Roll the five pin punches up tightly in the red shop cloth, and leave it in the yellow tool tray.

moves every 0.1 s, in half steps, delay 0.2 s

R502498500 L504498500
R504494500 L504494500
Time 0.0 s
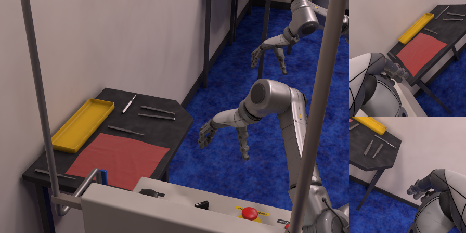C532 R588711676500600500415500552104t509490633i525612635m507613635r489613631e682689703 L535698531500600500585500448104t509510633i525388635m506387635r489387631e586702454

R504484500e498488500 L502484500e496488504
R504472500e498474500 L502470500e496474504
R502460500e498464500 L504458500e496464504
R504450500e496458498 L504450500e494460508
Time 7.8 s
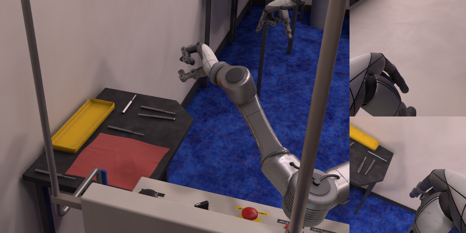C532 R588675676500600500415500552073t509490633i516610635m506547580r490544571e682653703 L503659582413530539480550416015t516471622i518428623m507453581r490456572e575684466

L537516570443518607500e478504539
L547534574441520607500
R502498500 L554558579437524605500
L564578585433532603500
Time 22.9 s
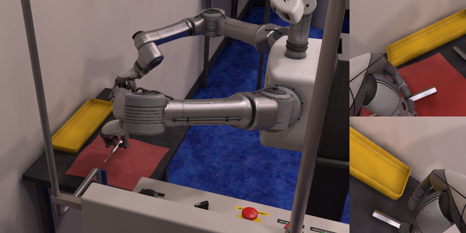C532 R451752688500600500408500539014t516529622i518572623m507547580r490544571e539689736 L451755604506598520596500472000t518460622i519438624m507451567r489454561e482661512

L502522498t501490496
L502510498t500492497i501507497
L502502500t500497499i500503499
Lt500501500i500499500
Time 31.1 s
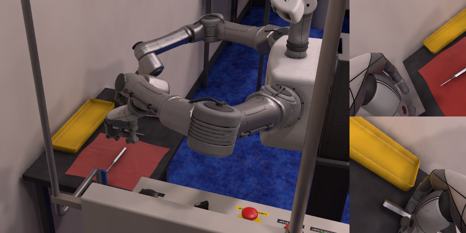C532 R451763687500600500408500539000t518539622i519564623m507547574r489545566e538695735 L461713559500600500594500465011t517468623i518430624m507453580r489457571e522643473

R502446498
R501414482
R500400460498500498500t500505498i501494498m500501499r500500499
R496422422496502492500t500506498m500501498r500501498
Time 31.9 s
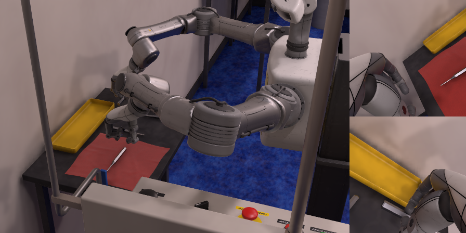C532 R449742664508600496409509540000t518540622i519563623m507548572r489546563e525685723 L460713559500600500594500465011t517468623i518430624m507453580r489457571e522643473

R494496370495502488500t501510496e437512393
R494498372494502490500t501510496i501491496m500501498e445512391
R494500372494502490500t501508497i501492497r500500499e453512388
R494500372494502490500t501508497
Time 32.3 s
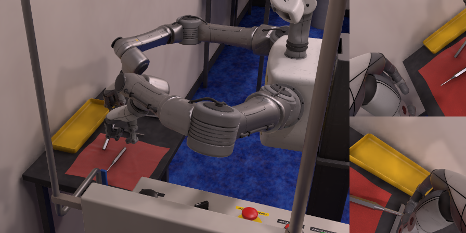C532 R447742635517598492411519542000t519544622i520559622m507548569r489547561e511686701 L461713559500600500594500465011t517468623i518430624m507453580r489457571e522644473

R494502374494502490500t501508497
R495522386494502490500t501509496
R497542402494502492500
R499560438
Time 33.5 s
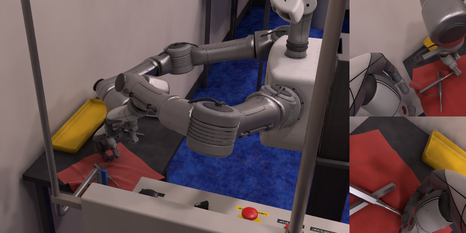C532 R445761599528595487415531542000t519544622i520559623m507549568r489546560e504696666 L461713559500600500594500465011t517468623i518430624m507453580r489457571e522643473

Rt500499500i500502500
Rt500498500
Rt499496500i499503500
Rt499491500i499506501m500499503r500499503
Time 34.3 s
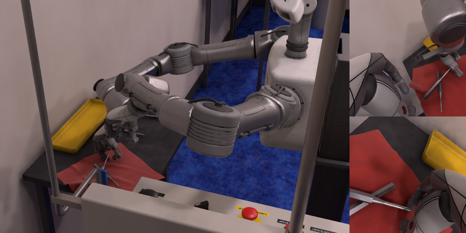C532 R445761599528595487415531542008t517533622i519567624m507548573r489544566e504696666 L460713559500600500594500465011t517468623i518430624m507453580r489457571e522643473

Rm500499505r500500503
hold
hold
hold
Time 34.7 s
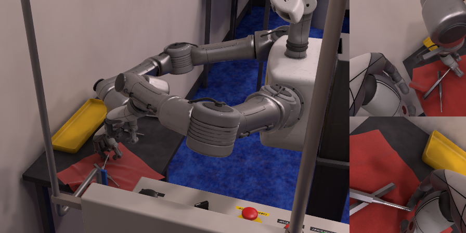C532 R445761599528595487415531542007t517534622i519567624m507547580r489543571e504696666 L460713559500600500594500465011t517468623i518430624m507453580r489457571e522643473

R509488516500500502500t499497500i499503500e501504516 L506508508500494500500
R513474529502498504500e502498534 L507520516500486500500
R513454527505492512500 L509532526500480500500
R508436510509486520500 L513542531500474500500
R492438494509482522500 L514552533500468500500
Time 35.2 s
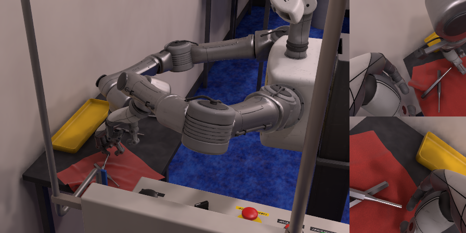C532 R446757603526596488413528541010t517532622i518570624m507547580r489543571e505696670 L461717561500600501596500471011t517468623i518430624m507453580r489457571e519643475

R473452481507478518500 L516558537498464502500
R452474466503474514500 L514562541498462502500
R436490459501472512500 L514560543500462500500
R430498455500470510500 L514558537500464500500e426520587
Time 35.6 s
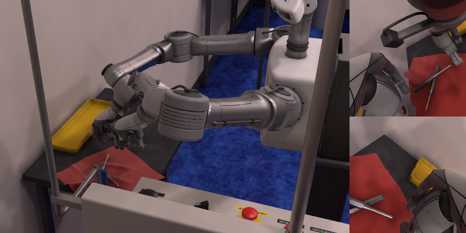C532 R440745599511599497404511526011t517531622i518570624m507547580r489543571e503686670 L464730569500600501600500499011t517468623i518430624m507453580r489457571e501643490

R428498455499470512500 L513556531498466500500
R430498455499470512500 L511554525498476500500
R434504457499470512500 L509554518500488500500
R451522468500478510500 L507550512
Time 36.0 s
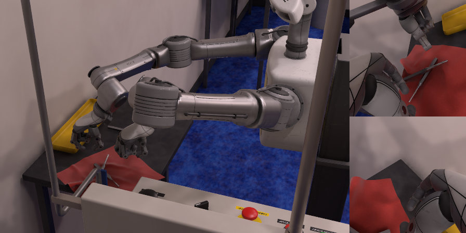C532 R424745590505600500400505504011t517531622i518570624m507547580r489543571e503687656 L466743576500600501597500523011t517468623i518430624m507453580r489457571e488649507

R473540481500488508500e508514448 L504544506
R488544493e508512466 L504536504
R498536502e505514482 L504526502
R504522502 L502512502
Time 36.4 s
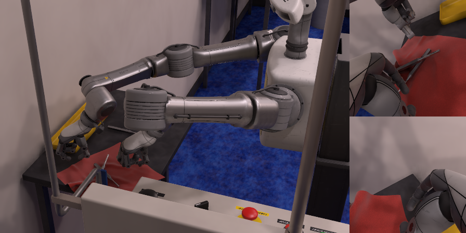C532 R416752584501600501400501493011t517531622i518570624m507547580r489543571e505689645 L467754577500600501597500524011t517468623i518430624m507453580r489457571e483656512

L502502502
R504498502
hold
hold
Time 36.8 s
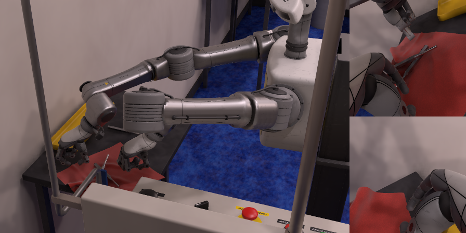C532 R416756584501600500400501493011t517531622i518570624m507547580r489543571e505690645 L467755578500600501597500524011t517468623i518430624m507453580r489457571e483657512

hold
L502498502
R506496502
L502498502
hold
R504498502 L502498502
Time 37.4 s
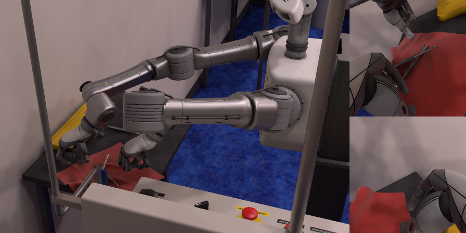C532 R416756585501600500400501493011t517531622i518570624m507547580r489543571e505690645 L467755578500600501597500524011t517468623i518430624m507453580r489457571e482657512

hold
R504506502 L502506502
R504520502 L502522502
R504528502 L502530500
R504526502 L502526500
R504518502 L504518500
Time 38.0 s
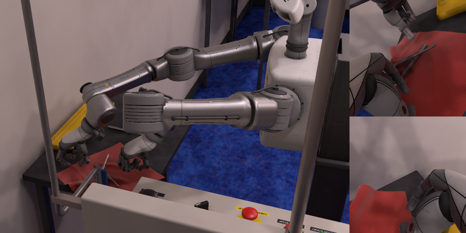C532 R416759585501600500400501493011t517531622i518570624m507547580r489543571e505692644 L467759578500600501597500524011t517468623i518430624m507453580r489457571e481660513

R506512500 L504512502
R506506500 L502508502
hold
R506504504i500499500 L504502500
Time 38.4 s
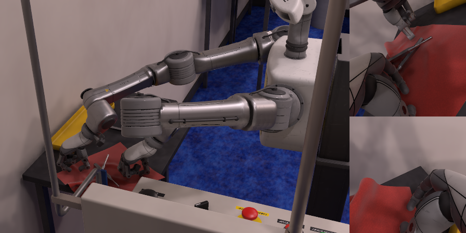C532 R416762585501600500400501493011t517531622i518570623m507547580r489543571e506694643 L467763578500600501597500524011t517468623i518430624m507453580r489457571e481662514

R510504510500504500500 L508502500498504500500t500500499
R513504517500508500500i500499501 L512502501498508500500
R515502521500508500500 L514502501500508500500t500501500
R517502523500510498500t500500501 L516502501500510500500
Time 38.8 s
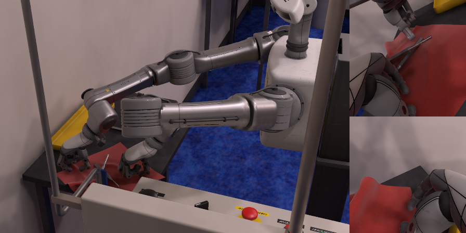C532 R417763585500600500400500495010t517532622i518569623m507547580r489543571e505693646 L467763578499600500598501522010t517468622i518430623m507453580r489457571e481662514

R519502523500512498500i500502502 L516502501500512500500
R519502527502514498500i499502502 L516502501500512498500i500501501
R519502529502514498500 L516502501500514498500
R521504529500516500500t500499500 L516502499500516500500
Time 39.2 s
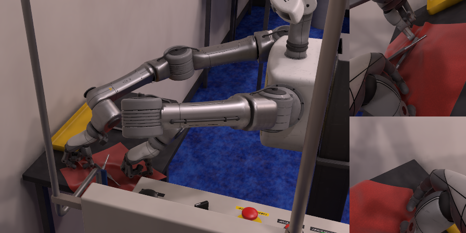C532 R420763590500600500400500503009t517533622i519569623m507547580r489543571e504692652 L470763578499600501599501515011t517468622i518430623m507453580r489457571e481662512

R521504531500518500500t500499500i499502501 L516502499500518500500
R520504535500518498500i499503501 L514502499500518498500
R522504537502520498500 L512502497498520498500e509492488
R524504537502520498500i499503502 L510502496498522498500e509486488
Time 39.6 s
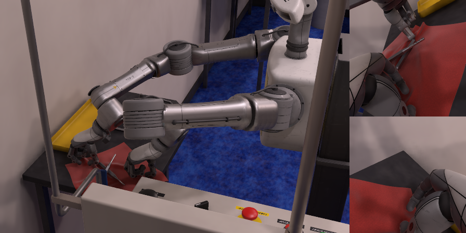C532 R423763595499600499401499515010t517532622i518569623m507547580r489543571e503690659 L472763578499600501600501503011t517469622i518430624m507453580r489457571e483661509

R524502537502522498500 L510502496500522498500e511490482
R526502537500524498500t500499501e499504518 L508502494500524500500
R530504537500526498500t500499500e501506522 L508502492500526500500
R532504538502526498500e501504518 L506502494500526498500
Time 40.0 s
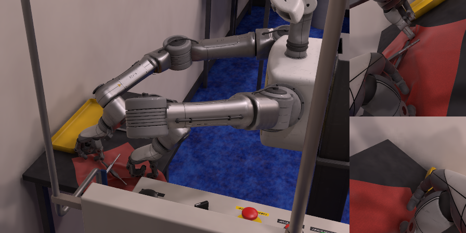C532 R428762602499600500405499530011t517532622i518570624m507547580r489543571e503688664 L474763577499600500599501487011t517469622i518430624m507453580r489457571e485658506

R530504537502528496500 L504502494500526498500
R528504535500528496500t500501500 L500502496500526500500
R528504535500526498500 L498502498500526500500
R528504535502524498500 L496502500500524500500
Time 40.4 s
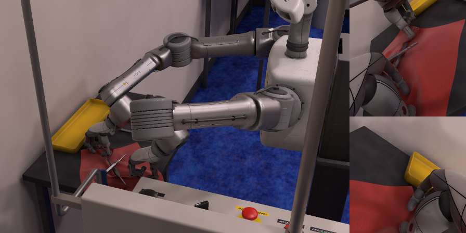C532 R434762610499600499412500548011t516531622i518570624m507547580r489543571e503688669 L474763575499600500595501468011t517469622i518431624m507453580r489457571e489656501

R526504535502524498500 L494502500500522498500i499499501
R522504533502524498500 L490502502500522498500i499498501
R521504531500522498500 L488502503500522500500i499497501
R519504529500522498500 L486502505500522500500
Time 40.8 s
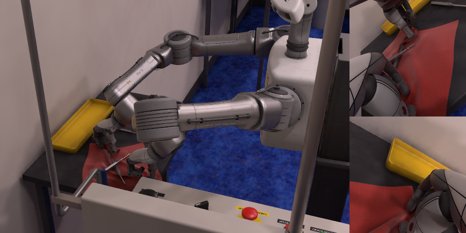C532 R439762616499600500422499563010t517532622i518569624m507547580r489543571e504687672 L473763575500600500588501452010t517469622i518432623m507453580r489457571e491653498

R517504529500520498500 L484502505500520500500i499496501
R517504527500520498500i499504502 L484502505500518500500e500496502
R515504527500518498500 L486502505500518500500i499496502e500500500
R513504525502518498500 L484502507500518500500e496498508
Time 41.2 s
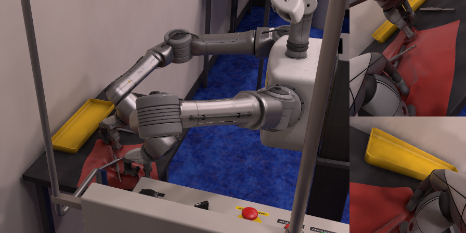C532 R442763622499600500433500574010t517532622i518569623m507547580r489543571e504687675 L469763576499600500579501439010t517468622i518431623m507453580r489457571e492651498

R511504523502516498500 L484502507500516500500t500500501e493498512
R511504519500514498500i499505502 L486502507500514500500e494498510
R509504518500514498500 L488502505500512500500e493500512
R507504514500510498500 L490502506500508500500e494502510
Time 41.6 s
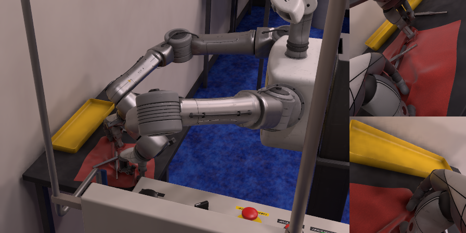C532 R445762626499600500442499581010t517532622i518569624m507547580r489543571e504688676 L466763577499600500571501429011t517468622i518431623m507453580r489457571e492650499

Le496504506
hold
Ri499505502
Li499497502
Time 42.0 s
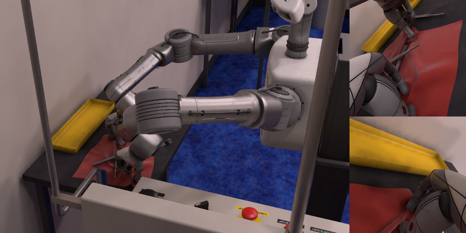C532 R445763628500600500447500585010t517532622i518569623m507547580r489543571e504688676 L464763578499600501567501426011t517468622i518430624m507453580r489457571e491650500

R502488504
R502460504
R510440498498492500500i500501500 Li499496502
R524438493500480500500i500497499 Lt500500499
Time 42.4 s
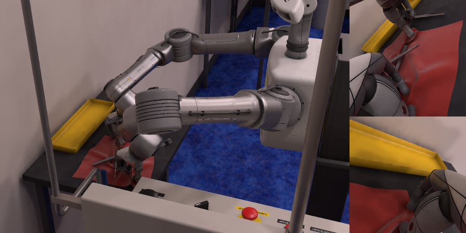C532 R445759628500600500447500585012t517532622i517574625m507547580r489543571e504686677 L464763578499600501567501426010t517468623i518431624m507453580r489457571e491650500

R537452490500466500500i501496499
R545474488500452500500e508480546
R551490486500444498500i500498499e514488551
R553498484500442498500e514494549 Lt500500501
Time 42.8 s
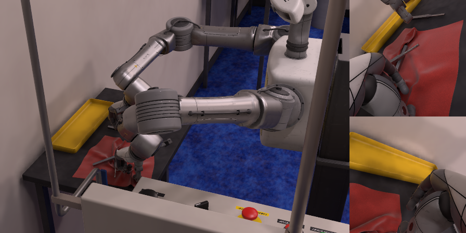C532 R452749626500600500428499569011t517532622i518571624m507547580r489543571e506678685 L464763578499600501567501426011t517468622i518430624m507453580r489457571e491650500

R553498484498444498500
R555498485498444500500
R553502484498442500500
R547508486500442498500
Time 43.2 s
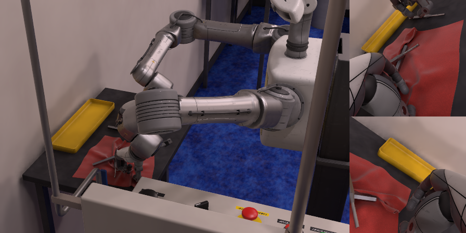C532 R464749622500600500405500532010t517532622i518570624m507547580r489543571e509676695 L464763578499600501567501426011t517468623i518430624m507453580r489457571e491650500

R537526490500454498500 Li499496501
R528550491498472498500
R520560495
R510552498498498500500
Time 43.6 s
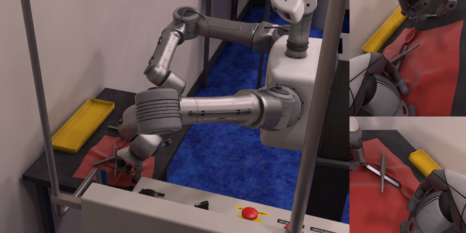C532 R472755619500600501400500499010t517532622i518570624m507547580r489543571e511678701 L464763578499600501567501426011t517468623i518429624m507453580r489457571e491650500

R504534500 L502502500
R502514502 Li499498502
R506502502500502500500 Lt500501500
R512502501500506500500
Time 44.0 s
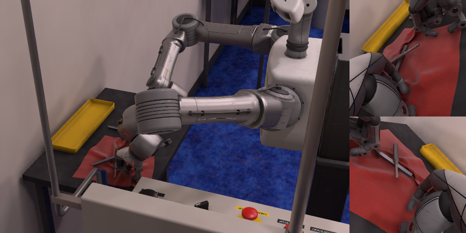C532 R473763619500600500400500498010t517532622i518569623m507547580r489543571e511683701 L464763578499600501567501426011t517468622i518429624m507453580r489457571e491650500

R520502499500512500500i500501501
R528502497500518500500t500499500 Li499498501
R532502496500522500500
R534502492500524498500 Li499499501
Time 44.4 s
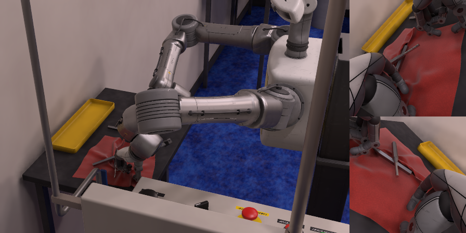C532 R476763618500600500400500506010t517532622i518570623m507547580r489543571e510684699 L464763578499600501567501426012t516469622i518429624m507453580r489457571e491650500

R535502490502524498500
R535502488502522500500
R533502488502522500500
R529502489500520498500 Li500499501
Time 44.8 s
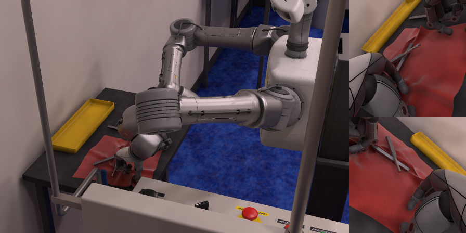C532 R483763616500600500403500523011t517531622i518570623m507547580r489543571e508686693 L464763578499600501567501426012t516469622i518430624m507453580r489457571e491650500

R523502489500516498500
R516502493502510498500
R510502496502506500500i499499501
R506502498 Li499500501
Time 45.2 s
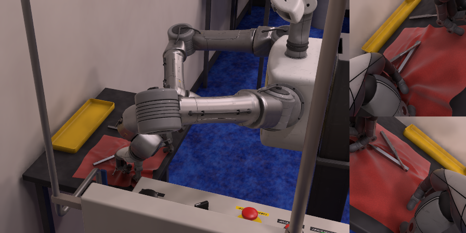C532 R487763613500600500406500534011t517531622i518570623m507547580r489543571e507688688 L464763578499600501567501426012t516469622i518430624m507453580r489457571e491650500

hold
R504502502500500498500
hold
hold
L502502498498508500500
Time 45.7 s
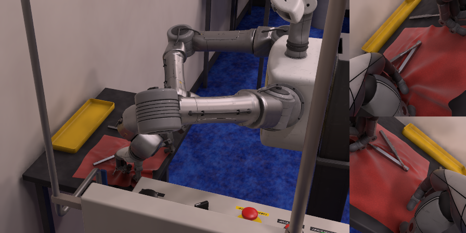C532 R488762613500600500406500535011t517531622i518570624m507547580r489543571e507688687 L464763578499600501567501426011t516469622i518430624m507453580r489457571e491650500

L500504496498516500500
L498504496500524500500
L498504494500530500500
L496504492498532498500t500499500
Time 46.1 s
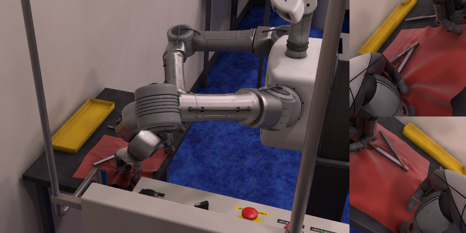C532 R488762613500600500406500535011t517531622i518570624m507547580r489543571e507688687 L463763578499600501559501419011t516469622i518430624m507453580r489457571e491646503

L494502492498532498500
L494502492498528500500
L498502494498524500500
R502502500 L500502496498514500500
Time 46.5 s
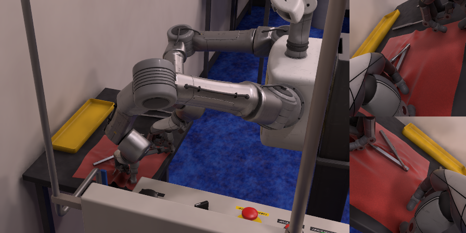C532 R488762613500600500406500535011t517531622i518569624m507547580r489543571e507688687 L462763576499600501539501408010t517468622i518430624m507453580r489457571e488638515

hold
hold
R502480500 L502482500
R498454502e502478510 L500460500i499500500e516466507
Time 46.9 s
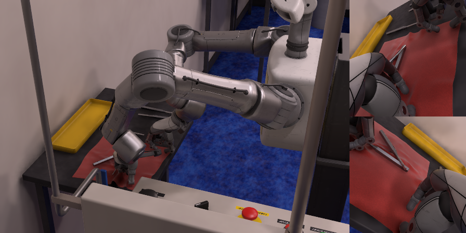C532 R488762613500600500406500535011t517531622i518569624m507547580r489543571e507688687 L462763576500600501533501406011t517468622i518430624m507453580r489457571e488636518

R482436509500498500500 L492440504498496500500i500501499e526454503
R461434516500496500500i500500499 L478434507498488500500e526452509
R435456525500494500500 L455450512500474500500
R414484532500492500500 L433478515500460502500
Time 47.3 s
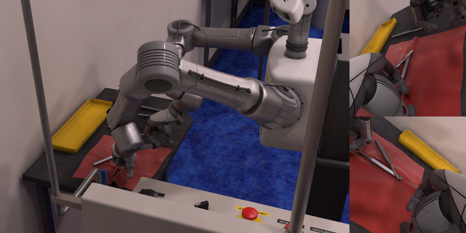C532 R483751615500600500406500534011t516531622i518570624m507547580r489543571e507681690 L459752576500600501537501407010t517468622i518430624m507453580r489457571e493627518

R404498536498490500500 L419496518500454502500
R410500534498490500500 L441500513502468502500
R447498522 L478498507502486502500
R486496507500498504500
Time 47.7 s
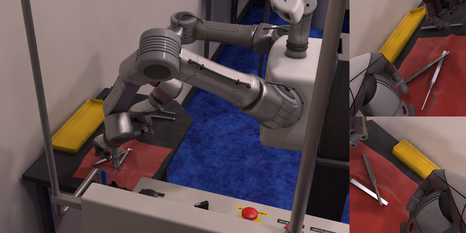C532 R464749622502600500404502527011t516531622i518570624m507547580r489543571e509678697 L445750579500600501561501421010t517468622i518430624m507453580r489457571e491626526

hold
hold
hold
hold
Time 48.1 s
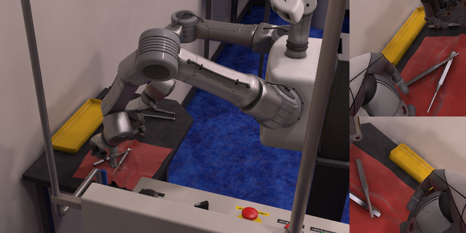C532 R462749622500600500404500527011t516531622i518570624m507547580r489543571e510678698 L445749579499600502562502422010t517468622i518430624m507453580r489457571e491626526

R500502500
hold
L502498502
hold
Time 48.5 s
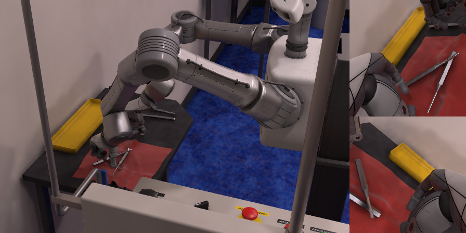C532 R461749622500600500404500527011t516531622i518570624m507547580r489543571e510678697 L444750579499600502562502422010t517468622i518430624m507453580r489457571e491626526

hold
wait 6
L502500502
L495500512502498504500
L483502527506494508500
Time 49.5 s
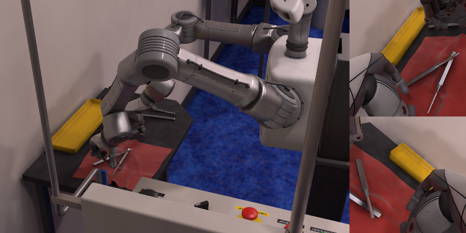C532 R461749622500600500404500527011t516531622i518570624m507547580r489543571e510678697 L444750579499600502562502422010t517468622i518430624m507453580r489457571e491626526

L470502541507490512500e479546481
L460502546509486516500e478562467
R502500500 L452498540507480516500e478574457
L451494528503474512500e482582447
